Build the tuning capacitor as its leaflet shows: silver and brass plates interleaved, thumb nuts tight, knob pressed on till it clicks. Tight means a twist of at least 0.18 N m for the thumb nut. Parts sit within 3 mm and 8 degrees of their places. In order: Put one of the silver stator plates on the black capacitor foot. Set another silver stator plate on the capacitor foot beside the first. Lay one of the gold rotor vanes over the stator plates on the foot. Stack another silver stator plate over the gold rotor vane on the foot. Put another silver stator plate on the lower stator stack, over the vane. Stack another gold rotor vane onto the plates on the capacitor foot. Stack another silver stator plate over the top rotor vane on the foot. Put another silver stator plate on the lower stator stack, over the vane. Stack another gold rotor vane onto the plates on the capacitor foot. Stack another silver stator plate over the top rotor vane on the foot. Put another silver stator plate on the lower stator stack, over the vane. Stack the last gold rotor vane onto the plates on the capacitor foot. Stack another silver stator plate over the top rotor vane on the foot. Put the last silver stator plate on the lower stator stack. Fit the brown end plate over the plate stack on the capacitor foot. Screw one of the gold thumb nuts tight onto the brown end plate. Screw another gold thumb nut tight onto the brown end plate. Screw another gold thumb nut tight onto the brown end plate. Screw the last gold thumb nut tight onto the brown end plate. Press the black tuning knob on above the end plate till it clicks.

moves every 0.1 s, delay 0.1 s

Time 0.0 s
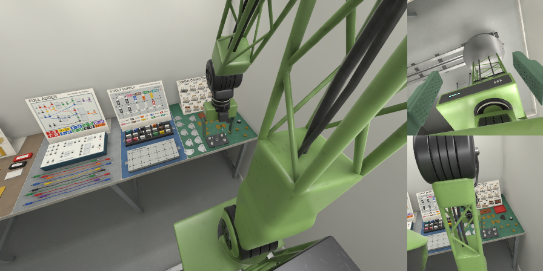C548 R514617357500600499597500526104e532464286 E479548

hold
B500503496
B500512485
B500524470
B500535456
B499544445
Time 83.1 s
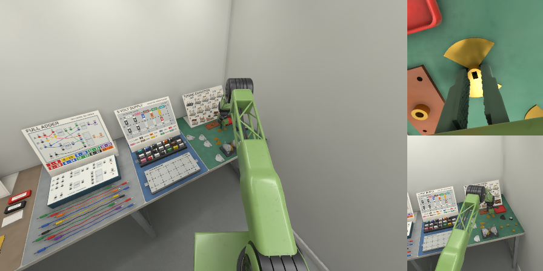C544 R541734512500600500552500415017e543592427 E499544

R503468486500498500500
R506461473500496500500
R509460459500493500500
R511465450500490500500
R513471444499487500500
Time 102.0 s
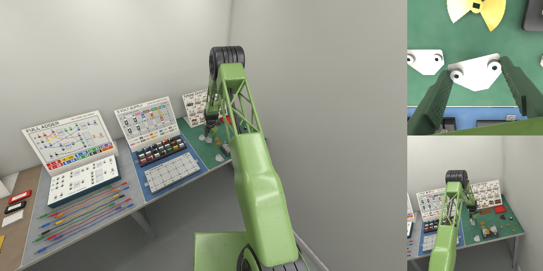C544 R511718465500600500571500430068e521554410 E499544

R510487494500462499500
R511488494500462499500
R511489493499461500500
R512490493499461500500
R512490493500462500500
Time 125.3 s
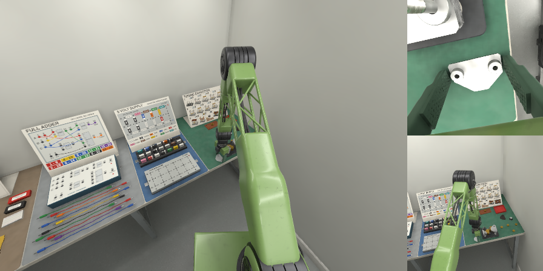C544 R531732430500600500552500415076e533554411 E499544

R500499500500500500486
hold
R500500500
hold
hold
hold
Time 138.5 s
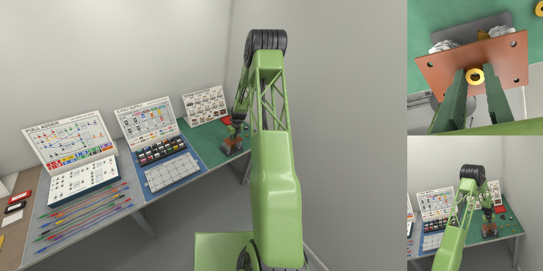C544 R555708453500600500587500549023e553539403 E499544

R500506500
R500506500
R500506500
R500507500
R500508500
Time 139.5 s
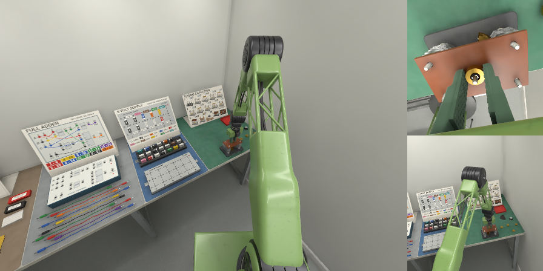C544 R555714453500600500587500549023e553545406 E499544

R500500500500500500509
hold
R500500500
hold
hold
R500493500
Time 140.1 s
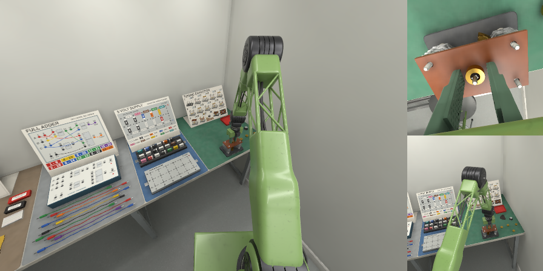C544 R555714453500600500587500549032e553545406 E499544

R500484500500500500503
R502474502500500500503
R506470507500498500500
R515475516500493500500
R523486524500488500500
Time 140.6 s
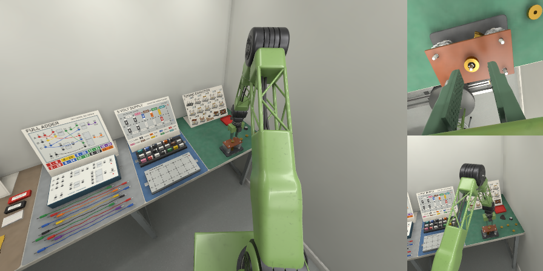C544 R556704454500600500587500550035e554538402 E499544

R531502533500484500500
R535515537500481500500
R533529536500479500500
R529536531501480499500
R522539524501483499500
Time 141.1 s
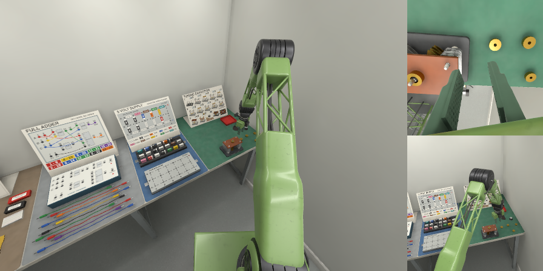C544 R573709473499600499564501577035e565548407 E499544

R515538516501487500500
R508531509501493500500
R503520503
R500509501
R500503500500500500500
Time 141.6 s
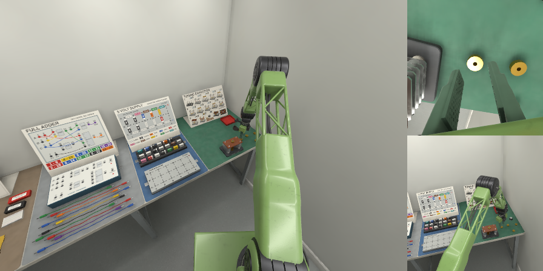C544 R579725479500600500551500586035e570564416 E499544

R500500500
hold
R500501500
R500506500
R500513500
R500517500
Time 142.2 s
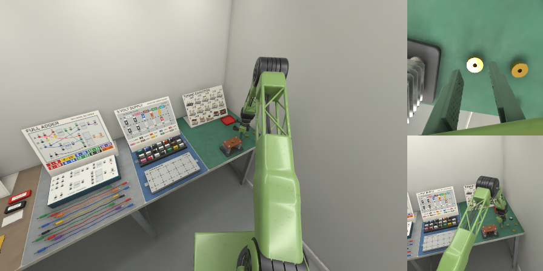C544 R579726479500600500551500586035e570566416 E499544

R500517499
R500513500
R500508500
R500504500
hold
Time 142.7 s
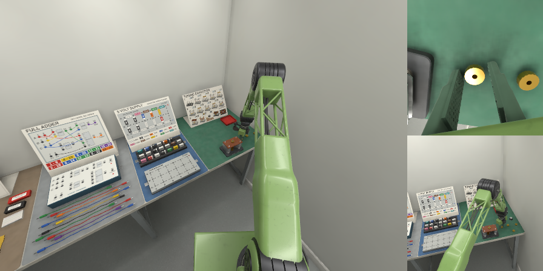C544 R579734479500600500551500586035e571572419 E499544

hold
R500500500500500500484
hold
hold
hold
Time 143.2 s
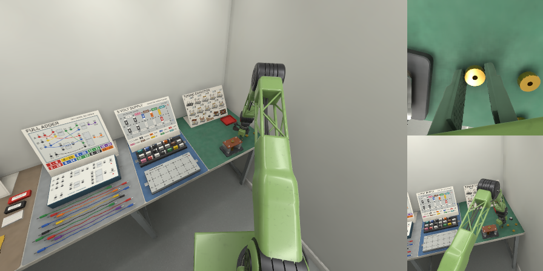C544 R579734479500600500551500586025e571572419 E499544

hold
R500500500500500500492
hold
hold
R500491500500500500504
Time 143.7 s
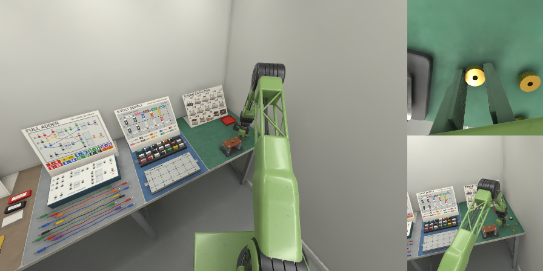C544 R579734479500600500551500586024e571572419 E499544

R500481499500499500500
R498471498500491500500
R496468497500481500500
R495471496500472499500
R495476495500465499500
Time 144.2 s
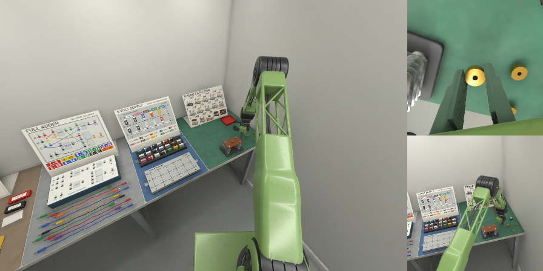C544 R578724478500600500539500592024e570563415 E499544

R493481494499462500500
R492482493499461500500
R491483492500461500500
R489484491500461500500
R488486489500461500500
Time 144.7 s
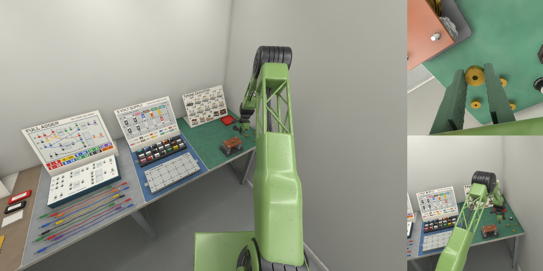C544 R575712474500600500470500595024e566553410 E499544

R487488488500461500500
R485490487500462500500
R483493486499464500500
R484496487499474500500
R487499488500486500500
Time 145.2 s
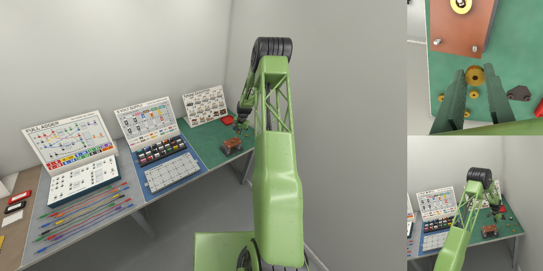C544 R567706468500600500415500552024e561545406 E499544

R492501493
R497501497500498500500
hold
hold
R501498502504501498500
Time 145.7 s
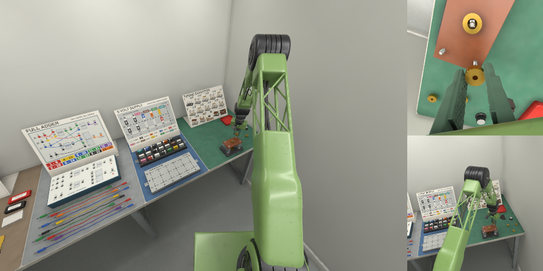C544 R563706464500600500408500540024e559543405 E499544

R502496503507501497500
R501496502505500498500
hold
hold
hold
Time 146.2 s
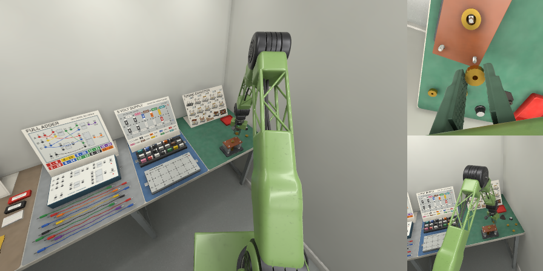C544 R564705465503600507409500540024e558541404 E499544

R500504500496500501500
R500509500493500503500
R500510500495500503500
R500508499
R500507499
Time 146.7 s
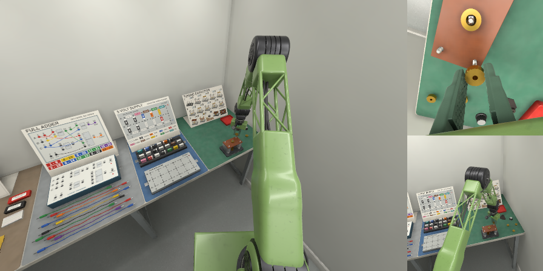C544 R564708465500600500408500540024e559545406 E499544

R500507500
R500506500
R500505500
R500505500
hold
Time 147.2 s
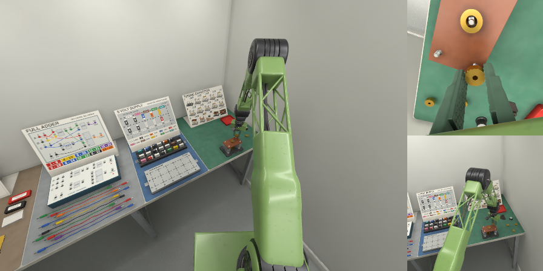C544 R564711465500600500408500540024e559547408 E499544

hold
R500503500
R500500500
R500498500
R500497500
R499497499
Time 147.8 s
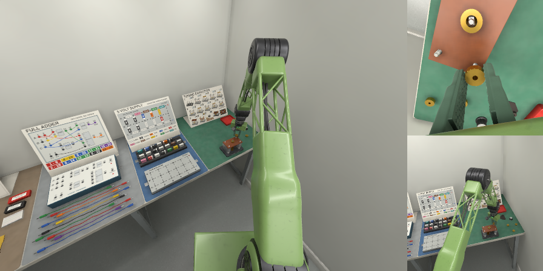C544 R564710465500600500408500540024e559547407 E499544

R498499498
R498500498
hold
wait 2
R500501500
R500503500
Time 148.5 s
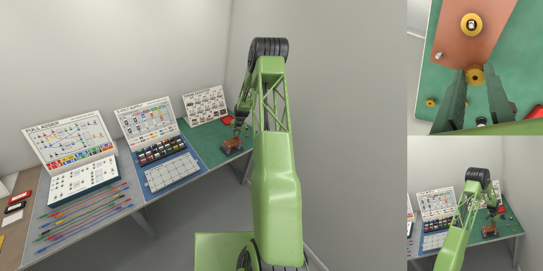C544 R563710464500600500408500540024e559546407 E499544

R500505500
R500505500
R500505500
R500505500
hold
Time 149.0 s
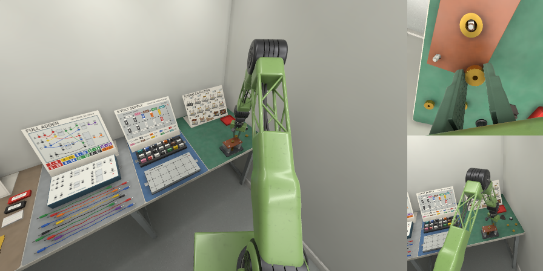C544 R563712464500600500408500540024e559548408 E499544

R500501500
hold
hold
R500501500500517500500
R500501500500535500500
R500501500500541500500
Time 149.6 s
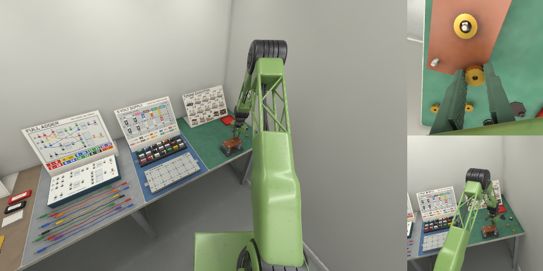C544 R563713465500600500417500556024e559548408 E499544

R500501500500542500500
R500501500500542500500
R500501500500542500500
R500501500500541501500
R500501501500541501500
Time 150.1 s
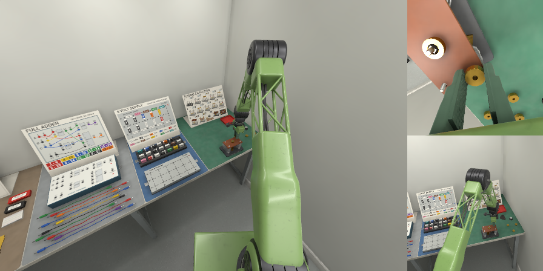C544 R563713465500600500473500596024e559548408 E499544

R501501501500542500500
R501501501500542500500
R500501501500542500500
R500501500500542500500
R500501501500542500500
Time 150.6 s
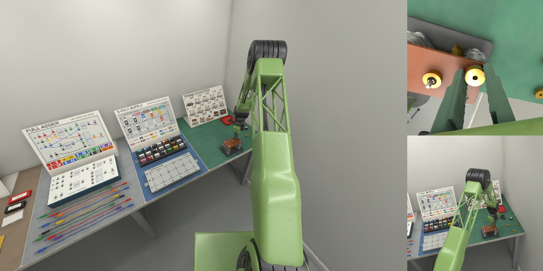C544 R563713465500600500549500587024e559548408 E499544

R501501500500541500500
R501501501500541500500
R501501500500542500500
R501501500501542500500
R501501500501542500500
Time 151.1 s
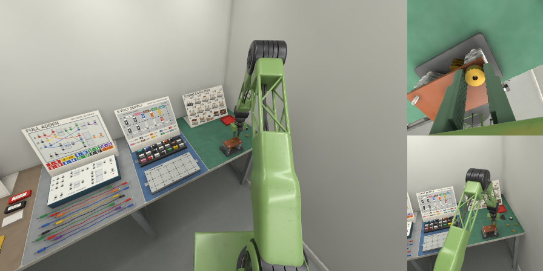C544 R563713465500600500596500527024e559548408 E499544

R501500500500542500500
R501500500500541501500
R501500500500541501500
R501500500500542500500
R501500500500542500500
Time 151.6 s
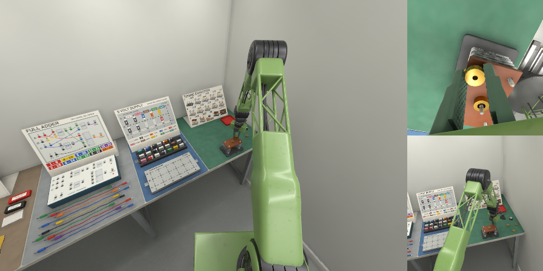C544 R563713465500600500583500444024e559548408 E499544

R501500500500542500500
R501500500500542500500
R501500500500541500500
R501500500500541500500
R501500500500542500500
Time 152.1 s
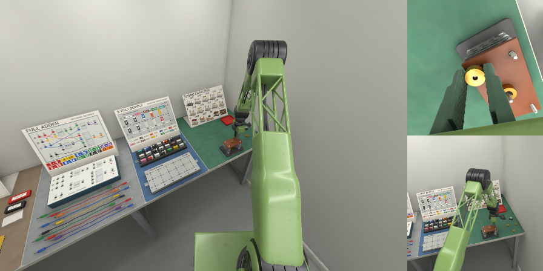C544 R563713464500600500519500402024e559548408 E499544

R501500500500542500500
R501500500500542500500
R500500500500542500500
R500500500500541500500
R500500500500541500500
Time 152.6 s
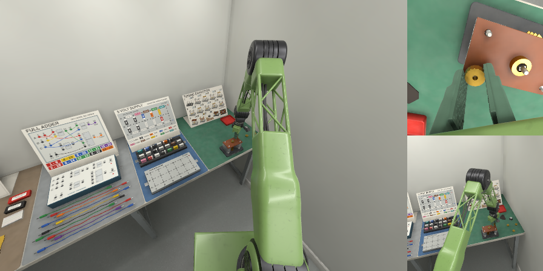C544 R563713464500600500450500413024e559548408 E499544

R501500500500542500500
R500500500500542500500
R500500500500539500500
R500500500500524500500
hold
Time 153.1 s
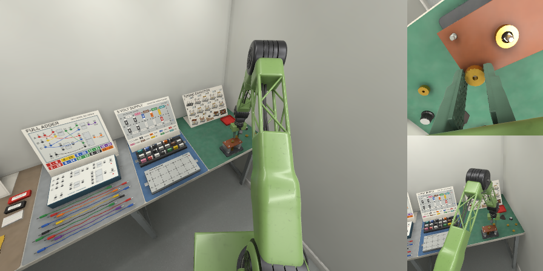C544 R563713464500600500403500476024e559548408 E499544

R500500500500501500500
hold
R500500500500500500510
R500500500500500500507
hold
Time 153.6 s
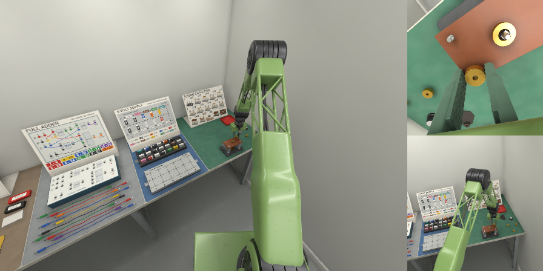C544 R563713464500600500402500479033e559549408 E499544

hold
R500500500500497500500
R500500500500483500500
R501500500500467500500
R501500500500460500500
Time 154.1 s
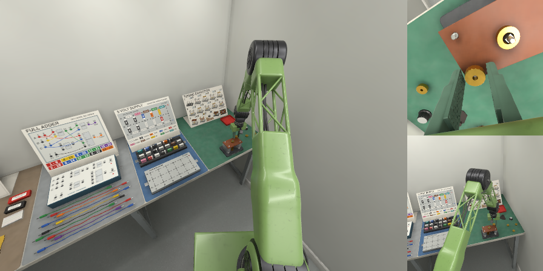C544 R563713464500600500405500469031e559548408 E499544

R500500500500459500500
R499500500500458500500
R500500500500458500500
R500500500500459500500
R500500500500459500500
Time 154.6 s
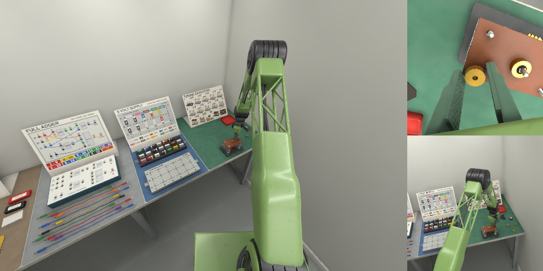C544 R563713464500600500454500411031e559548408 E499544

R500500500500458500500
R500500500500458500500
R500500500500459500500
R500500500500459500500
R500500500500458500500
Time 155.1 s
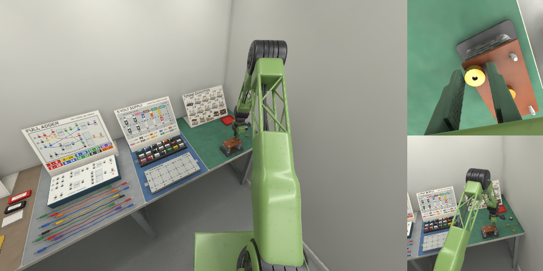C544 R563713464500600500537500407031e559548408 E499544

R500500500500458500500
R500500500500458500500
R500500500500459499500
R500500500500459499500
R500500500500458500500
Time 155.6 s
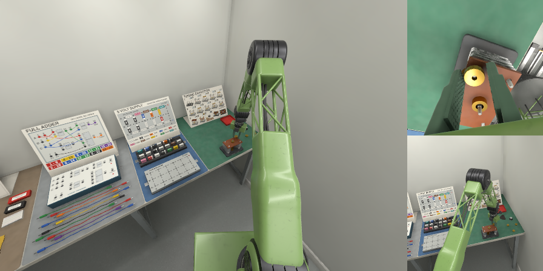C544 R563713464500600500589500454031e559548408 E499544

R500500501500458500500
R500500501500459500500
R500500500500459500500
R500500499500458500500
R500500500500458500500
